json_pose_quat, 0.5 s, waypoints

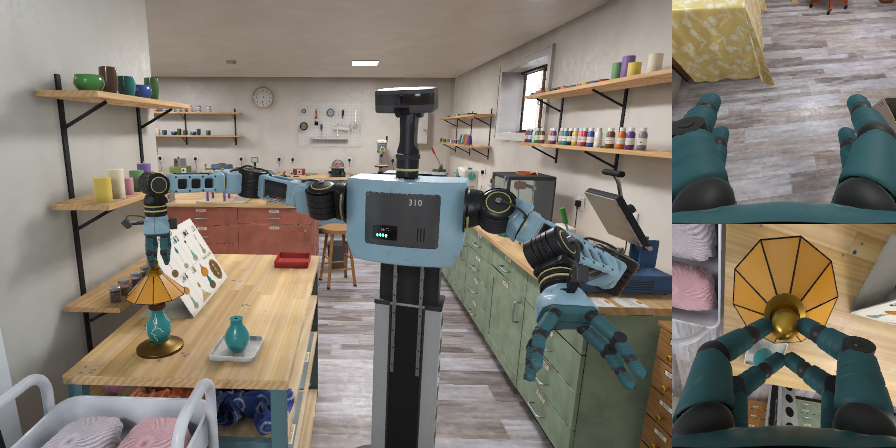R 262 -662 1069, 0 0 -100, -85 -53 0, 20, tips 19 -17 131, 19 19 131, -19 7 127, -19 -6 127. L 599 347 1109, 81 14 -57, 17 -98 0, 112, tips 19 66 131, 19 -66 131, -19 -66 131, -19 66 131. Base. Camera 1242 193 1441, -93 -31 -21, -32 95 1
{"right": {"position": [0.262, -0.662, 1.069], "rotation": [0.002, -0.873, 0.487, -0.001], "gripper": 0.020, "thumb": [0.019, -0.017, 0.131], "index": [0.019, 0.019, 0.131], "middle": [-0.019, 0.007, 0.127], "ring": [-0.019, -0.006, 0.127]}, "left": {"position": [0.599, 0.347, 1.109], "rotation": [0.041, -0.884, -0.077, -0.460], "gripper": 0.112, "thumb": [0.019, 0.066, 0.131], "index": [0.019, -0.066, 0.131], "middle": [-0.019, -0.066, 0.131], "ring": [-0.019, 0.066, 0.131]}, "base": [0.000, 0.000, 0.000]}

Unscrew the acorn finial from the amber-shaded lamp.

{"right": {"position": [0.254, -0.684, 1.069], "rotation": [0.002, -0.987, -0.159, -0.001], "gripper": 0.006, "thumb": [0.019, -0.013, 0.130], "index": [0.019, 0.012, 0.129], "middle": [-0.019, 0.012, 0.129], "ring": [-0.019, -0.012, 0.129]}, "left": {"position": [0.599, 0.346, 1.109]}}
